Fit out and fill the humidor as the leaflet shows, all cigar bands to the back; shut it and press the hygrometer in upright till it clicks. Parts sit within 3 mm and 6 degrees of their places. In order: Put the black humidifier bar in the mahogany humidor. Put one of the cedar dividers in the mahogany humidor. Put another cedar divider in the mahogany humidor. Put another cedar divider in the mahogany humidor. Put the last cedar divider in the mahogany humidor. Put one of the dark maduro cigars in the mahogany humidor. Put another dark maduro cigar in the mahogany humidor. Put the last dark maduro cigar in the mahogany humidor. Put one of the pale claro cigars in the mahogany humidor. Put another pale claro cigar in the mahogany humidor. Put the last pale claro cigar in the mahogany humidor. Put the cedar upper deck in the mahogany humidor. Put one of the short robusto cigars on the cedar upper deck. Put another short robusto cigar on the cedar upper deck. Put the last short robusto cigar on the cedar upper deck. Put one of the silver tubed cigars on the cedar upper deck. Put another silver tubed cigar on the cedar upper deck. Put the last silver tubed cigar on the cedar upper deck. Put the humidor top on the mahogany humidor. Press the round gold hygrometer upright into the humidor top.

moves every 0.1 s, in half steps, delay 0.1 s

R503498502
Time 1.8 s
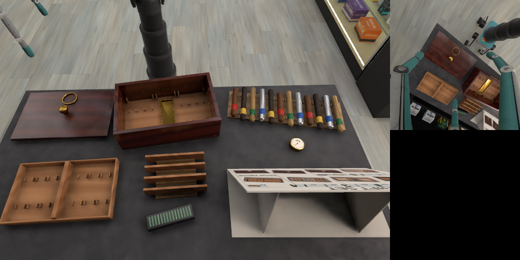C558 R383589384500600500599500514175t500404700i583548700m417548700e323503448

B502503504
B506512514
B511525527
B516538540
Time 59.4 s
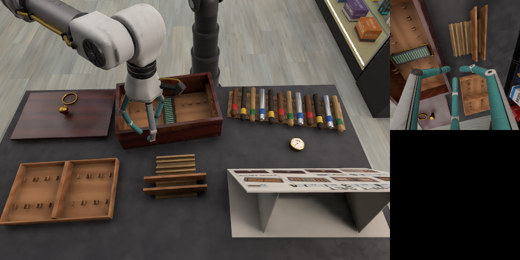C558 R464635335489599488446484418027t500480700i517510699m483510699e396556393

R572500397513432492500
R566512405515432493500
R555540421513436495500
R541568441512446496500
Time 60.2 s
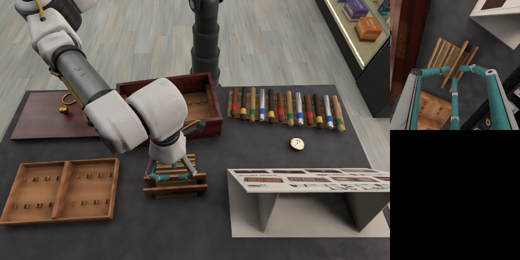C558 R480648311499600500503501400029t500479700i518510700m482510699e419569376

R499502504498498499500
hold
hold
hold
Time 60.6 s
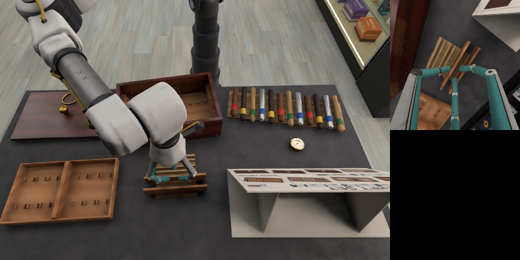C558 R480650312500600500505500400029t500479700i518510700m482510699e419570376

hold
R503504502
R502514504
R500530503
R500538503
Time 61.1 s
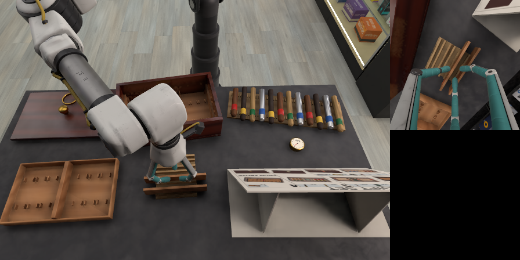C558 R480651312500600500505500400029t500479700i518510700m482510699e419570376

R500536503
R500524503
R500510503
hold
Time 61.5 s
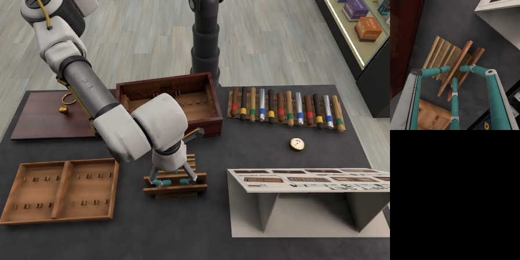C558 R480657311500600500505500400029t500479700i518510700m482510699e420572376

hold
R500498503t500503500i497499500m502499500
Rt500505500i496497500m504498500
Rt500505500i496497500
Rt500505500i496497500m504498500
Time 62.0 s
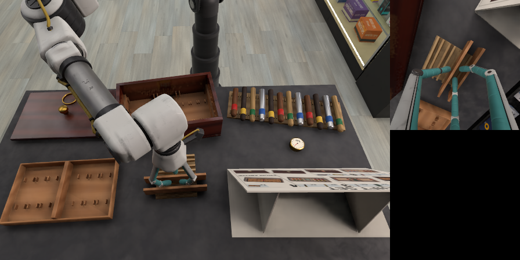C558 R480657311500600500505500400022t500483700i515509700m484509699e420573376

Rt500505500i495498500m504498500
Rt500505500i495498500m504498500
Rt500505500i495498500m504498500
Rt500501500i496497500m504498500
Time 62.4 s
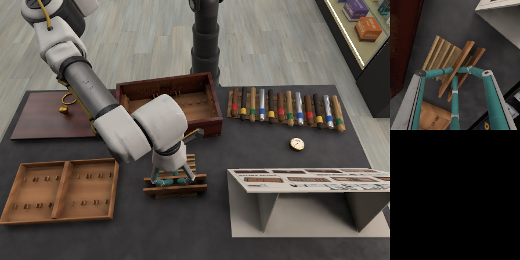C558 R480657311500600500505500400012t500488700i510506700m489507699e420573376

Ri500499500m504497500
Rm504497500
Rm504497500
Rm505496500
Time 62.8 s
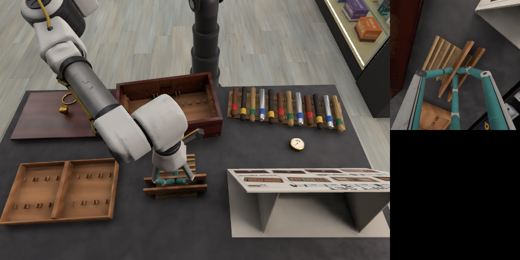C558 R480657311500600500505500400009t500488700i509506700m492505700e420573376

hold
Rt500509497i490494496m509494495
Rt500517493i481489491m517489490
Rt500523491i475485487m524484486
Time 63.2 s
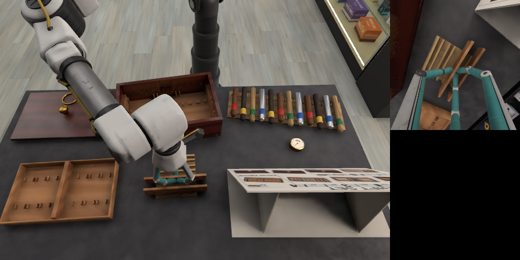C558 R480657311500600500505500400005t500488700i508505699m496504700e420573376

Rm522485487
R500486503t500520492
R500468503
R500440503501508498500
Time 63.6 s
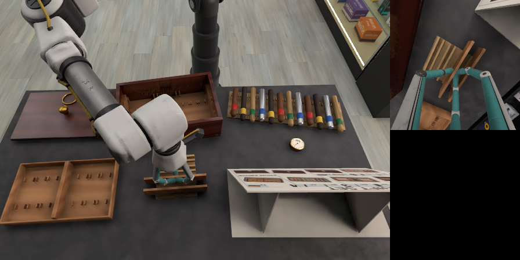C558 R480657311500600500505500400002t500490699i505504698m497504698e420573376

R500412503507522497500
R498390506513540495500
R494378513519554494500
R486386534520562492500
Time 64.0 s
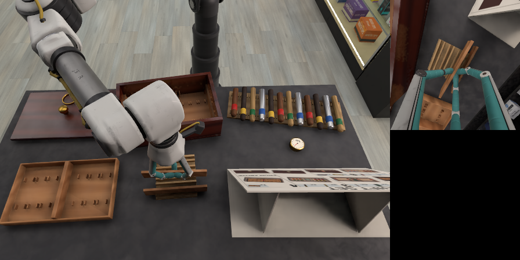C558 R480643312502600504491504401001t500490699i505504698m497504698e419568376

R475408563520566489500
R465440595518568488500
R456470616516566487500
R452488628516562484500
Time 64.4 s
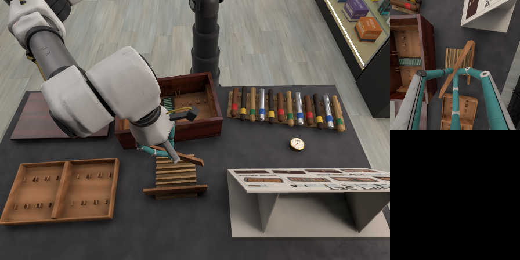C558 R476629323511599512455516412001t500490699i505504698m497504698e407563383

R452498632516558484500
R453502633514556483500
R455502634511556484500
R456502633508556481500t500520492m521484488e420382639
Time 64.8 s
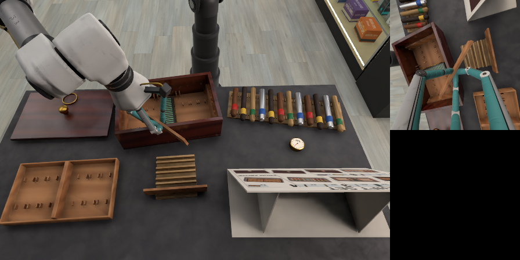C558 R469628344524596514430527433001t500490699i505504698m498504698e389549402

R455502632508556481500m522485488e434384647
R459502618508550481500e451406637
R469502593506540485500
R482500561504526491500
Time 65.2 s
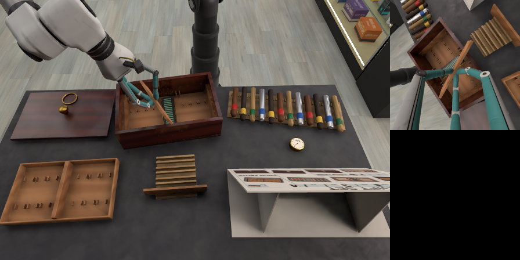C558 R463629362536593509418535456001t500490699i505504698m498504698e381535420

R491500530502514494500
hold
hold
hold
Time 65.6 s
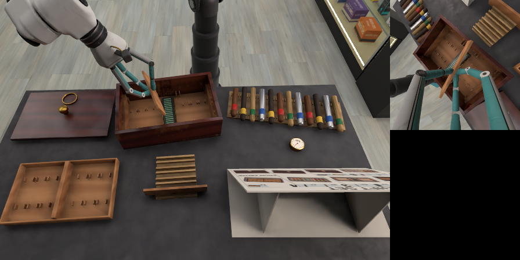C558 R461629370541591505415540467001t500490699i505504698m498504698e379529430

hold
R500510503501500498500
R499522502503502495500
R496546502504504491500
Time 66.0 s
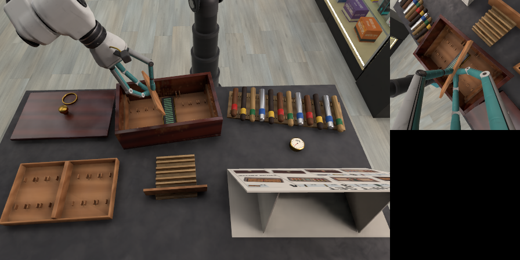C558 R461629370541591505415541467001t500490699i505504698m498504698e378529430

R494562501506508487500
R493570503511516488500
R493566500515526489500
R494560501517530493500
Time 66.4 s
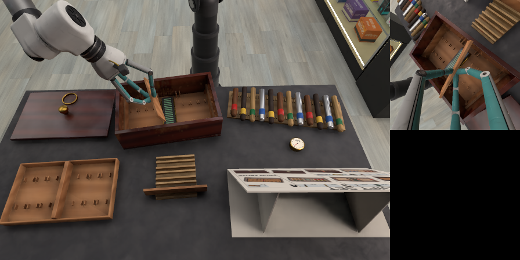C558 R460638370547588507416547472001t500490699i505504698m498504698e378532428

R494552501517528497500
R494540501511518498500
R494528501
R493520500500504500500
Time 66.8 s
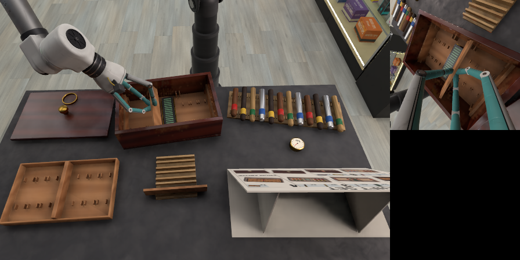C558 R459648370551585508415552490001t500490699i505504698m498504698e379535425

R492516501
R492512501
R492510501
R494508501
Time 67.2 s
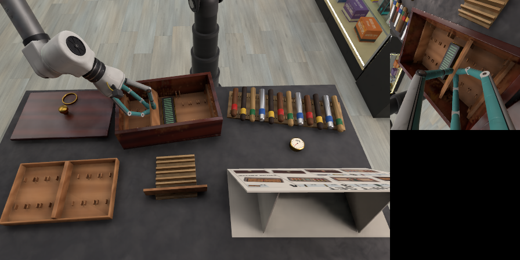C558 R458651369552585508415552492001t500490699i505504698m498504698e379536424

R497504500500500503500
R503500502499500512500
R509496504497498525500
R518492505495498535500
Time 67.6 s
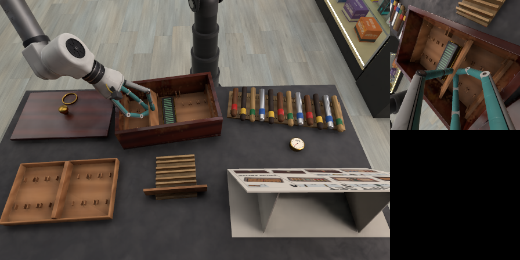C558 R457653369550586508414551492001t500490699i505504698m498504698e379537423

R523492506495498543500
R525494506494500547500
R525496506493500549500
R527498507494500547500
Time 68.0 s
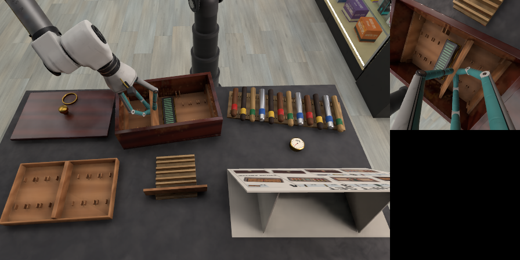C558 R458652370530595505405531489001t500490698i505504698m498504698e382535418

R525500506494500544500
R521502505495500538500
R519500504495500531500
R512498504496502519500
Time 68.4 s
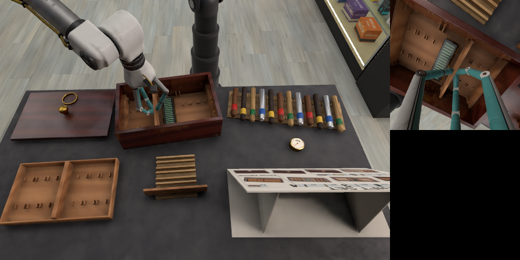C558 R461653370506600502401506489001t500490698i505504698m498504698e386543408

hold
R502498504498500503500
R500498503
hold
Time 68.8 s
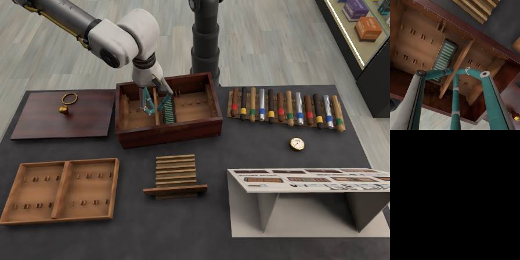C558 R462653370497600500401497490001t500490698i505504698m498505698e388548404

hold
R502500504
R502504504
R502510504
R500516503
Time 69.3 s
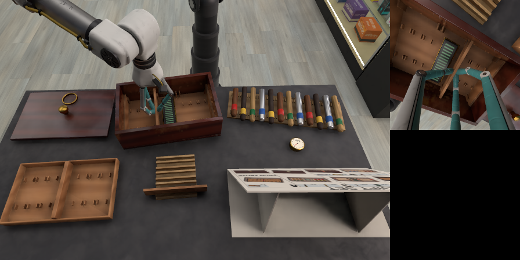C558 R462653370497600500401497489001t500490698i505504698m498504698e388548403

R500516503
R500512503t500515494i483489492m517488491
Rt500505499i494496498m506496498
Rt500499500i501500500m499500500
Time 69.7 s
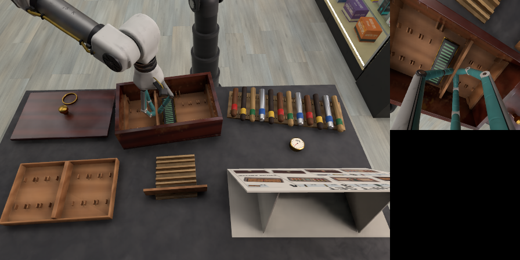C558 R462656370497600500401497489002t500490698i505504698m498505698e389549403

Rt500499500i501501500m499501500
Rt500499500i501501500m498501500
Rt500498500i501501500
Rt500495500i505502500m494502500
Rt500494500i506502500m490503500
